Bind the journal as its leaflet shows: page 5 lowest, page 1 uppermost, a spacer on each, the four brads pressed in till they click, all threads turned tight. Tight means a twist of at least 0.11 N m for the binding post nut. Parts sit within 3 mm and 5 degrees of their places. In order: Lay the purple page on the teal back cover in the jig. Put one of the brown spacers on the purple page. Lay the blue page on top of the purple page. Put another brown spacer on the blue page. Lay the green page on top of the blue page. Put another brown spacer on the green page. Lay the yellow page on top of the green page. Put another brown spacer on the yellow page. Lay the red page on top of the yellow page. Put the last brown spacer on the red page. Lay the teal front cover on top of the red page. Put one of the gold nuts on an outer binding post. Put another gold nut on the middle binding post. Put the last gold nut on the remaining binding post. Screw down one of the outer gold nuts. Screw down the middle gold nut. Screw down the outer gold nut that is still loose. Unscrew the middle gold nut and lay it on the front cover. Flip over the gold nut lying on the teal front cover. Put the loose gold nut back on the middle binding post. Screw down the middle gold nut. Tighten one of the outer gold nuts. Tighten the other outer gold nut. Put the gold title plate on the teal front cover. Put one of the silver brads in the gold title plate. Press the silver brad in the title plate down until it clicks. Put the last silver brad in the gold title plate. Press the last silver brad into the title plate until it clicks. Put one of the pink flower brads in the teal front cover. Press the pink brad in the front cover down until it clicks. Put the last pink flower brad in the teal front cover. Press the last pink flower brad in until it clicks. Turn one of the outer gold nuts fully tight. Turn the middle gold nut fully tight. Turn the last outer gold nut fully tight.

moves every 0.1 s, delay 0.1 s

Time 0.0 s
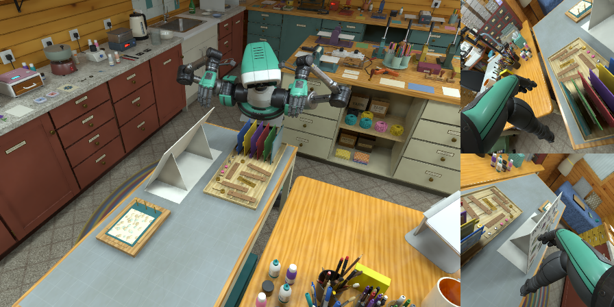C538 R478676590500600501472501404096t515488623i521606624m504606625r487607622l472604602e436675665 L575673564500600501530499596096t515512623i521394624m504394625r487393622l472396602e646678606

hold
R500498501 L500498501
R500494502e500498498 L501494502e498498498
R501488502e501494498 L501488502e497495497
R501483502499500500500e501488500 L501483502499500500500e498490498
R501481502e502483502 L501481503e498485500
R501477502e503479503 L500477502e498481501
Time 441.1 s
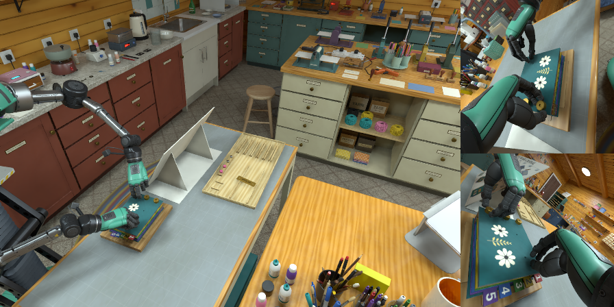C538 R410722431536590524575457549002t515539624i523556626m506556626r490540566l479539560e308688359 L404723471500600501467499594020t516473624i525438626m507439626r490459557l478459552e338645541

Rt498485502 L503502500499465500500t499500500r500501503l500501503e490498508
L502502500499464500500i500498500r500500502l501503503e489509505
L503502502500463500500r500500502l501502503e488519502
L504504503500457500500m499498501r500500502l501501503e488529497
L505504503500449500500i500499500m499499501r500500505l500499503e495533489
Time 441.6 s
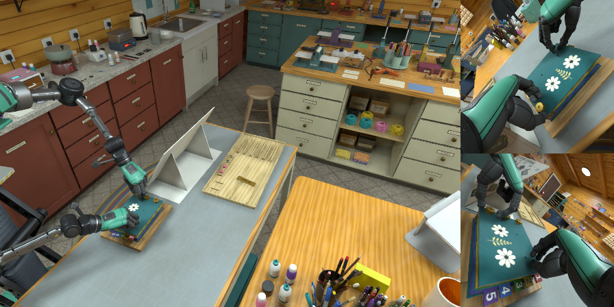C538 R410722431536590524575457549002t515539623i523556626m506556626r490540566l479539560e308688360 L403723470499600500419500558028t516475624i524431625m507433624r490460561l479462556e333646545

Rt499486503 L504503503500442499500t500496500i500503500m499503501e503533480
L503502502500441499500e512533471
L502502501500441500500t499496500m500505500
L501503500501441501500t500501500i500503500m500505500
L501503500501441501500i500503501m500505500
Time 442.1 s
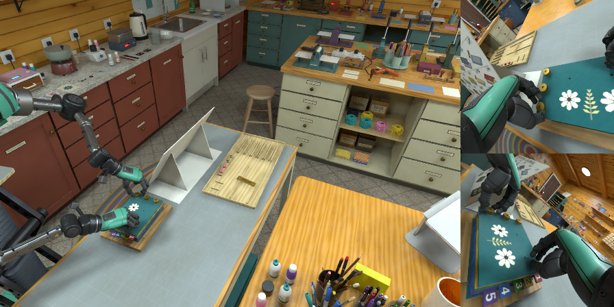C538 R410722431536590524575457549003t515538624i523556626m506556626r490540566l479539560e308688359 L404723471500600499402500479023t515472624i524434625m506435625r490460566l478461559e334661536

L500503500501442501500i500503501m500505500e519526447
L499504500501459501500t500501500i500505500m500505500
L500505500501483501500i500506499m500500499
Rt499487504 L501505501501513502500i500506500m500500499
L502504501501538502500i500503500
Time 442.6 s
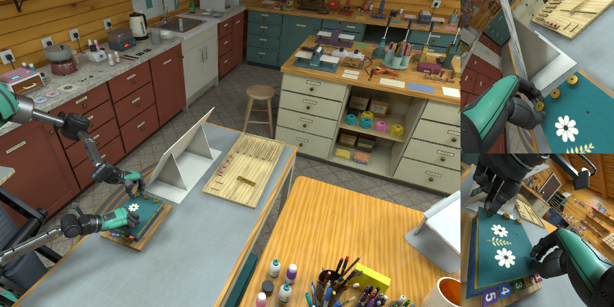C538 R410722431536590524575457549003t515538624i523556626m506556626r490540566l479539560e308688359 L404723471501600499451500413019t515473624i524440625m506440626r490460566l479461559e341672518

L502503501501553501500t500496499i499501499m500504499r500500499
L502503501500557501500t500491498i499503498m500506498r500500497l500500498e485472544
Rt499487502 L503503501500558501500t501488497i499504498m500507497l501500497
L503503501500558501500t500490498m500506498r500500497
L503503501500558501500i499505499r500500497l501499498
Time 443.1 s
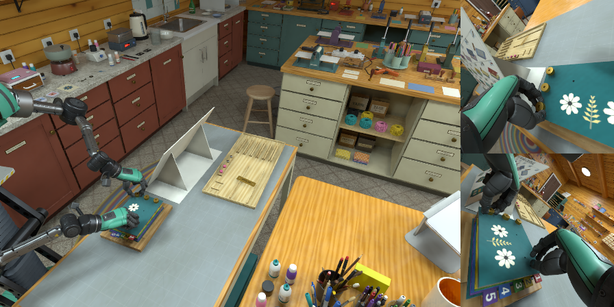C538 R410722431536590524575457549002t515539625i523556626m506556626r490540566l479539560e308688359 L404724471500600500403500475014t516471624i524442625m506442625r490460564l479461557e334661536

Rt498486502 L503504501500557502500r500500497l501499498e495471519
L503504502500551501500r500500497l500500498e502474511
Rt498486502 L503504502500544501500r500500497l500500498
L503504502500539501500
Rt499486502 L503504503500538501500t498490497r500499497l500499498
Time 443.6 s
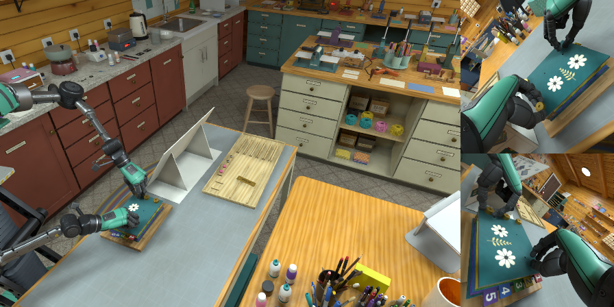C538 R410722431536590524575457549002t515539624i523556626m506556626r490540566l479539560e308688359 L404724470500600500421500561014t516471624i523442625m506443625r490460560l479460554e332648545

L503504503500538501500
L504505503500539502500
Rt498485503 L503505502500543502500t498491498i499504498r499499499l500499499
L503505502500550502500
L503504502500544501500
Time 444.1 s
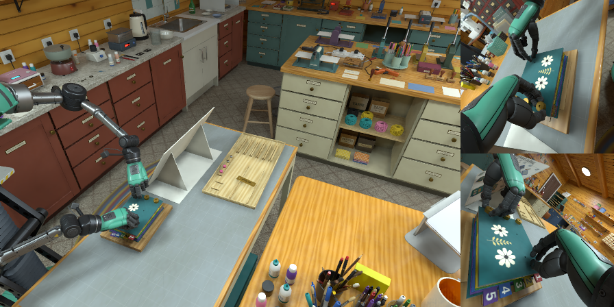C538 R410722431536590524575457549002t515539623i523556626m506556626r490540566l479539560e308688359 L404723470500600500475500597014t517470624i524441625m506443625r490459557l478459552e337650540

L503504502500525501500r500499499
L503504502500508501500
hold
hold
Rt498486503 L503503502500499501500t498494498m500504499
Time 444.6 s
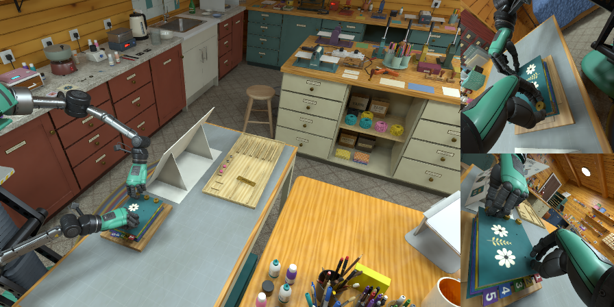C538 R410722431536590524575457549003t515539624i523556626m506556626r490540566l479539560e308688359 L404723470501600500515500599014t516470624i523441625m506443625r490458556l478458551e343653533

L504502502500494501500t499498500i500502500m500501500
L504502502500476500500t500501500i500499500m500499500
L504502502501457500500t500501500i500499500
L503502502500452500500t500502500i500498500m500498500e479483527
L503502502499456500500t500503500i499498500m500498500
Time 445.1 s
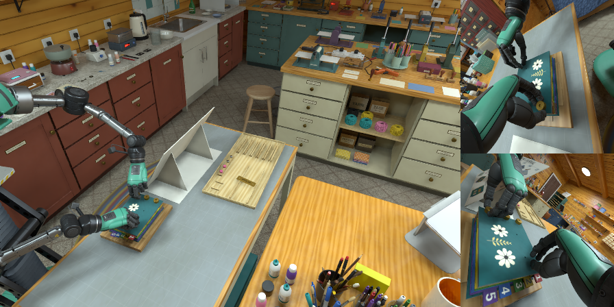C538 R410722431536590524575457549003t515538624i523556626m506556626r490540566l479539560e308688359 L404723470500600501485499599017t516471624i524439625m506441626r490457556l478458551e338651539

L503502501499460499500t500505500i499494500m500493500r500501501l500501501
L502502500499461499500t500503500i500493500m500492500r500503503l500500503e485504509
L502502500499461500500t499501500i500493500r500502506l500501504e484517504
Rt499487503 L504502502499458500500i500497500m500494500e484528498
L505503503500451500500i500501500m500494500r500500503l501503504e489532491
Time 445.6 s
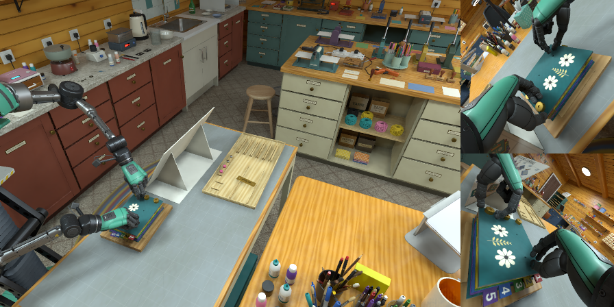C538 R410722431536590524575457549003t515538624i523556626m506556626r490540566l479539560e308688359 L403723470500600500425500566027t516475624i523431625m507435625r490460559l478459554e331650545

L504504503500445500500t500496500i500503500m500502500r500500505l501502505
L504504502500441500500t500495500i500505500
L502503501500441500500i500505500
L501502501501441500500t500499500i500505500m500504500
L501502501501441500500t500501500i500505500m500504500e518533449
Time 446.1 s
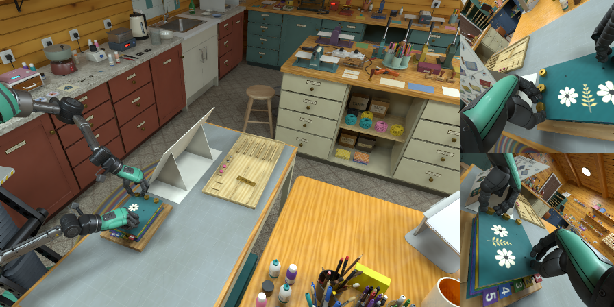C538 R410722431536590524575457549003t515538624i523556626m506556626r490540566l479539560e308688359 L404723470500600498402500481022t515472624i523435625m507435625r490460566l479461560e329665536

L501503501501441501500i500505500m500504500
L500504500501447501500i500505500m500505500
L499505500501468502500i500505500m500504500
Rt499487503 L500505500501494502500t500497500i500501500m500501500
L501505501501524502500t501493498i499503498m499502498r500500499l500499498
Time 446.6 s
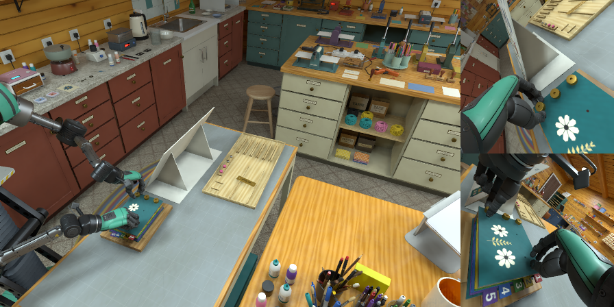C538 R410722431536590524575457549003t515538624i523556626m506556626r490540566l479539560e308688359 L404723471502600499451500413018t515473624i524441626m507439626r490460566l479461560e336678515

L501504501501545502500t501489497i499505497m499504497r500500497l501500497e490483539
L502504501501556502500t501490497i499506498l501500497e487474548
L503503502500558501500t499490498m500504499r500500497l501499497e487469547
L503503502500558501500t499491498r500500497l501499497
L503504502500558501500r500500497
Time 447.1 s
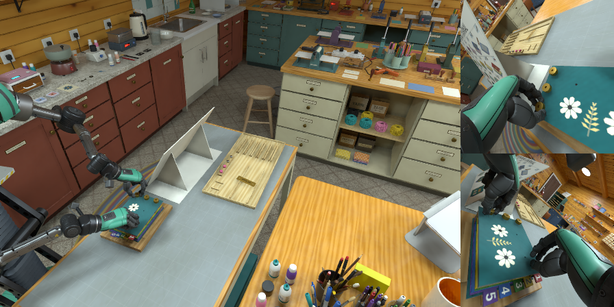C538 R410722431536590524575457549002t515539624i523556626m506556626r490540566l479539560e308687359 L404724470500600500406500465014t516470624i524442625m506441624r490460563l479461557e331668532

Rt499486503 L503504502501558502500r500500497l500500498
L503504502500556502500e502468518
L503504503500550501500t498490497r500499497l500500498e507473510
L504504503499544501500e508483503
L504504503500541501500
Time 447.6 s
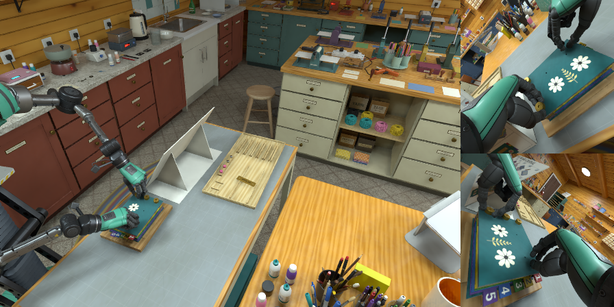C538 R410722431536590524575457549002t515539624i523556626m506556626r490540566l479539560e308688359 L404723470500600501413499549014t516470624i524442625m506441625r490460559l479460554e329653544

L504505503500541501500r500499499l500499499
L504505503500541501500
L504505502500544502500
Rt498485502 L504505502500551502500t497490497r499499499l500499499
L504504502500546502500t498495499i499503499m500502499r500499499
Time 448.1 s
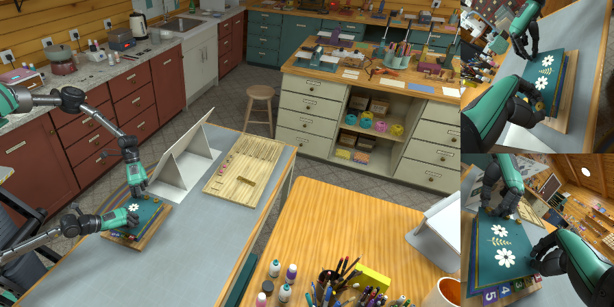C538 R410722431536590524575456549002t516539624i523556626m506556626r490540566l479539560e308687359 L404723470501600500473500596014t516470624i524442625m506441625r490459557l478459552e335653540

L504503502t500499500i500501500m500501500r500501500l500501500
L504502502500497501500t500501500i500499500m500499500r500501501l500501501
L504502502500469500500t500501500i500499500m500498500
L504503502500453500500t500502500i500498500m500498500
L504503502500451500500t500503500i500498500m500497500
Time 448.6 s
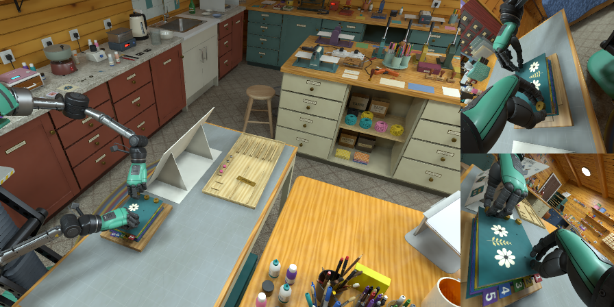C538 R410722431536590524575457549003t515538624i523556626m506556626r490540566l479539560e308687359 L404723470500600500495500600017t516471624i524439626m506440625r490459557l478459552e338655536

L503503501499455500500t499505500i499492499m500493500r500500502l501500502
L503502500499457499500t499503500i499491499r500501504e485498512
L502502499499457500500t499501500i499491499l501501505e483513505
Rt498486503 L504502501500456499500i500497500m500497501r500500506l500501503e481528497
L505504504500450500500i500501501m500496501r500500504l500500503e483537488
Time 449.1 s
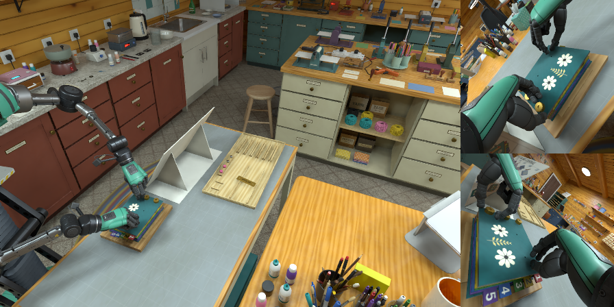C538 R410722431536590524575457549003t515539624i523556626m506556626r490540566l479539560e308688359 L403723470500600500427500568029t516475624i523430625m507434624r490460561l479460555e329654544

L504505504500445500500t500497500i500500501m500500501r500500504l500501503
L503504504500441500500t500495500i500504500m500504500
L503502501501440500500i500506500m500505500
L502502501501440500500t500496500m500505500
R501510499 L501503500501441501500t500499500i500505500m500505500e515533445
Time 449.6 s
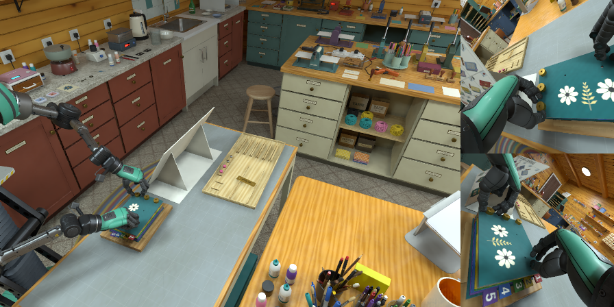C538 R410722431536590524575457549003t515538624i523556626m506556626r490540566l479539560e308688359 L404723471500600499401500483022t515471624i523433625m507436625r490460566l478461559e325671534

Rt498487503 L500503501501441501500t500501500i500505500m500505500
L500503500501445501500i500505500m500505500
L499504499501465501500i500505500m499500500
L500505499501491502500i500506500
L501505501501522502500t500495499i500503499m500504498
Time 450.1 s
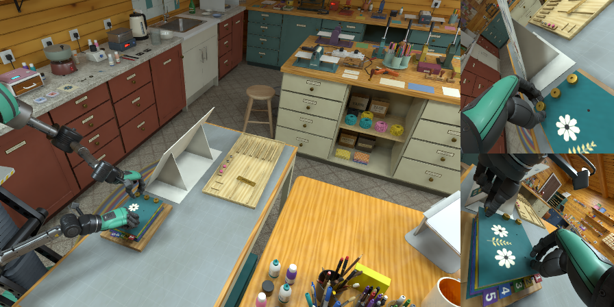C538 R410722431536590524575457549003t515539624i523556626m506556626r490540566l479539560e308688359 L404723471502600499451500413018t515472624i524439626m506440626r490460566l478461559e331683510

L502504501500544502500t501491498i499504498m500506498r500499498l501499498e490487541
L502504501500555502500t501488497i499505497m500507497r500500497e487478553
L503504501500557502500t500491498m500505498r500500497l501499497
L503504500500558501500t499491497i499506498r500500497
L503504501500558501500t499490497r500500497l500500498
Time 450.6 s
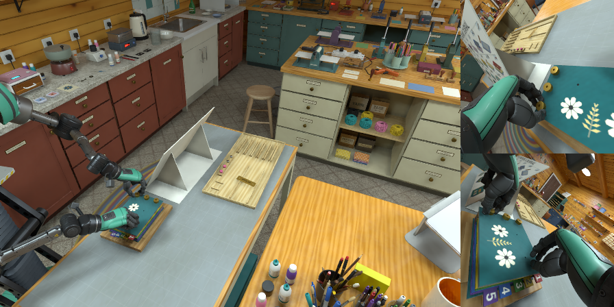C538 R410722431536590524575457549002t515539624i523556626m506556626r490540566l479539560e308688359 L404723471500600500407500462013t516470624i524441625m506442625r490460564l479460557e327675528

Rt499486503 L503504501500557501500m500505498r500500497l500500498
L503504501500556502500r500500497l500500498
L503504501499551502500e510469515
Rt499486502 L503504501499546501500t498490497i499505498r500499497l500499498
L503505502499543501500
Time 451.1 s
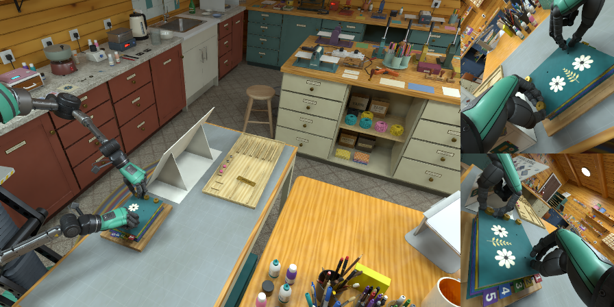C538 R410722431536590524575457549003t515539625i523556626m506556626r490540566l479539560e308688359 L404723470500600501416499554013t516470624i524441625m506442625r490460559l479460554e326659543

L503505502500544502500
L503505502500545502500i499504499r499499499l500499499
L502505501500548502500
L502505501500553502500
L501505501500543502500r500499499l500500499
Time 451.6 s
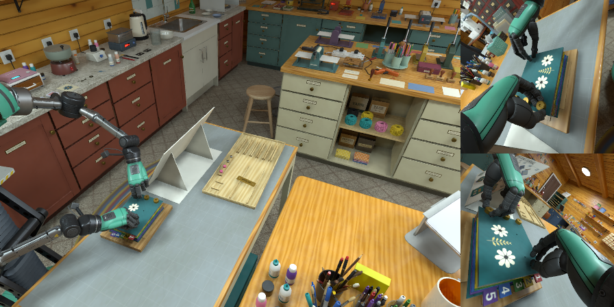C538 R410722431536590524575457549002t515539624i523556626m506556626r490540566l479539560e308688359 L404723470501600500476500597013t516469624i524440625m506443625r490458557l478458552e334658538

L502504501500523502500
L502504501500507501500
hold
Rt498486503
Lt499493498i500504499m500503499
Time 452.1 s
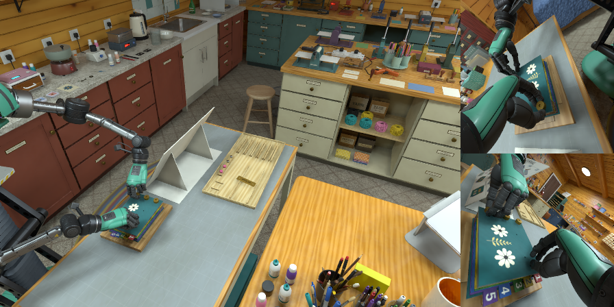C538 R410722431536590524575457549003t515538624i523556626m506556626r490540566l479539560e308688359 L404723470501600499515501599013t515469624i524440625m506443625r490458556l478458551e340660531

L502503501501499501500t500498500i500501500m500501500
L503502502501492501500t500501500i500499500m500499500
L503502502501473501500t500501500i500498500m500499500
L503502502500456500500t500502500i500497500m500498500
L503502502500449499500t500503500i499498500m500498500
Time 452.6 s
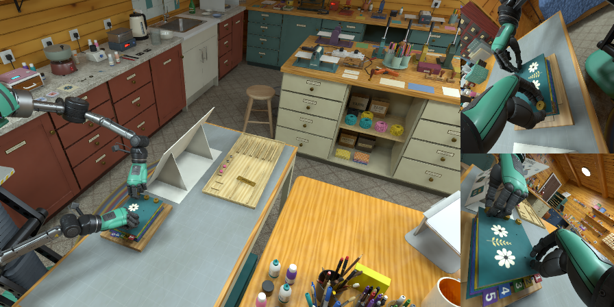C538 R410722431536590524575457549003t515538624i523556626m506556626r490540566l479539560e308688359 L404723470500600500500500600016t515471624i524438625m506441625r490458556l478458551e338660534

L502502501499450499500t500505500i499494500m500493499r500501502l500501501
L502503500499451500500t500503500i499494500m500491499r500501504l500501504e478506512
L502503499499452500500i500494500m500493500l500501503e475525500
L503503501500450500500i500496500r500501506l501501505e474539488
L506503504500445499500i500499500m499495502
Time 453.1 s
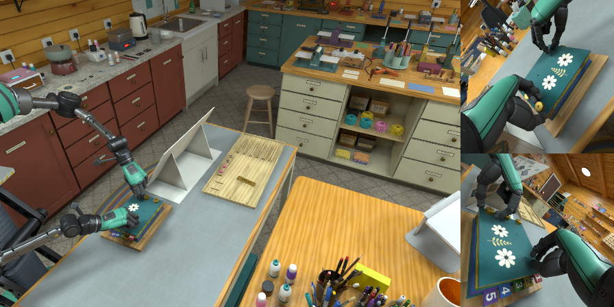C538 R410722431536590524575457549002t515539624i523556626m506556626r490540566l479539560e308688359 L403723470499600500426500567027t515475624i523431625m507435624r490459559l478460554e325661542

L505505504500442500500t500496500i500504500m500501501r500501505l501501505
L503504503501441500500m500503501
L501502501501441500500i500504500m500505500
L500502500501440500500t500502500i500504500m500505500
L500503500501441501500i500504500m500505500
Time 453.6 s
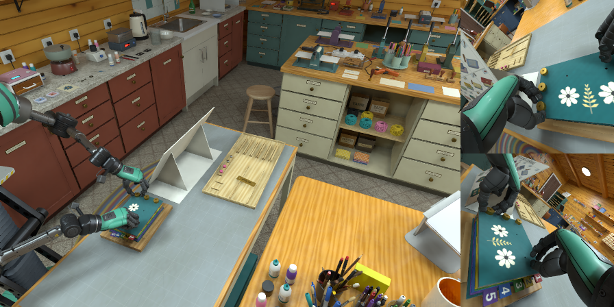C538 R410722431536590524575457549003t515539624i523556626m506556626r490540566l479539560e308688359 L404723471500600499402500478022t515472624i523434625m506435625r490460566l479461560e320679528

L500503500501441501500i500505500m500505500
L500503499501450501500i500505500m500505500e518511447
L500504499i500505500m500505500
Rt499486502 L501505500501501502500t500498500i500501499m500502499
L501505500500529502500t501493499i500502499m500503498r500500498l500500498
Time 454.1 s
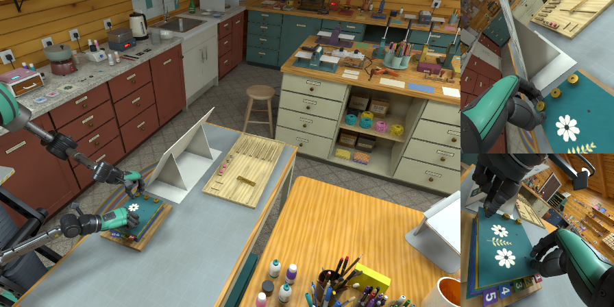C538 R410722431536590524575457549003t515539624i523556626m506556626r490540566l479539560e308688359 L404723471502600500452501412019t515474624i524439626m507441626r490460566l479461560e327688505

L502505500500548502500t501489498i499504498m499504497r500500497
L502504500500557502500m499505498r500500497l501500497
L503504501500558502500t499491498i499506498m500506498r500500497e488475554
Rt499487503 L503504501500558501500t499492498r500500497l501499497e493468551
L503504501500558501500r500500497
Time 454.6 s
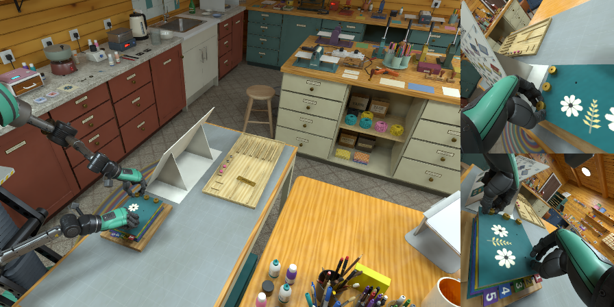C538 R410722431536590524575457549003t515538624i523556626m506556626r490540566l479539560e308688359 L404723471500600500409500459014t517470624i523440625m506443625r490460563l479461557e321681525

L503504501500558501500i499505499r500500497l500500498
L503504500499557502500t498492498r500499497l500500498
L502504501499553502500e515469516
Rt499488503 L503505502499550502500
L503505502500548501500t499491498r500499498l500499498
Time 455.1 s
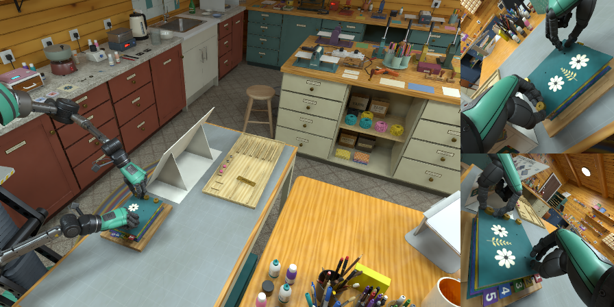C538 R410722431536590524575457549003t515538624i523556626m506556626r490540566l479539560e308688359 L404723470500600501420500560014t516470624i523441625m506443625r490459558l479460553e324664541

L502505502500548501500
L502505502500550502500
Rt498487503 L502505502500555503500r499498499l500499499
L502504501499545502500t499496499i500503499m500502499r500499500
L502503502t500501500i500501500m500501500r500501500l500500501
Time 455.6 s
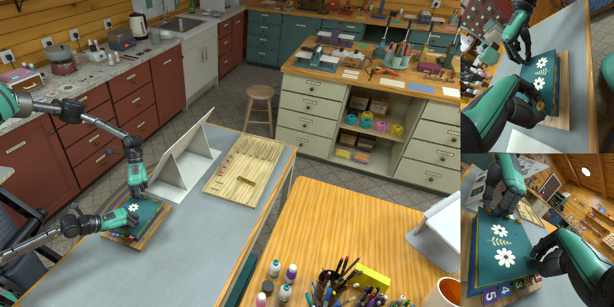C538 R410722431536590524575457549002t516539624i523556626m506556626r490540566l479539560e308688359 L404723470501600500492500600014t516470624i523440625m507443625r490458556l478459551e334663534

L502502502500494501500t500501500i500499500m500499500l500501501
L503503503501467501500t500502500i500498500m500498500
L503503503501451500500t500502500i500497500m500498500
L503503503500446500500t500503500i500497500m500498500e470496527
L502503501499446500500t500504500i499493500m500491499r500501502l501500502e469510514
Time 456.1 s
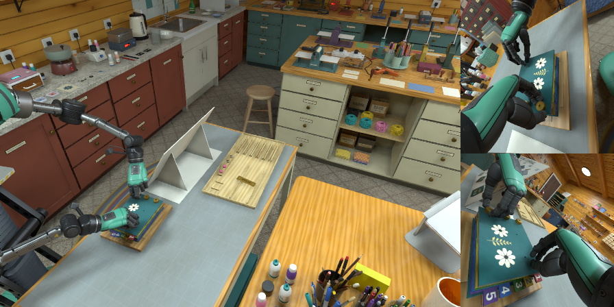C538 R410722431536590524575457549002t515539624i523556626m506556626r490540566l479539560e308688359 L404723470500600501476499597019t516473624i524438625m507440626r490459556l478459552e332663536

Rt498486503 L502503500499446500500t499502500i500492500m500490499r500501506l501501503e466531496
L503503500500444500500t499500500m499490499r500501505e466543481
Rt498486502 L505503503500441499500i500495500m499493501l500501505
Rt498485502 L505504505501440500500t500495500i500503500m499499502r500499505l500501505
L503505503501440500500t500495500m500501501
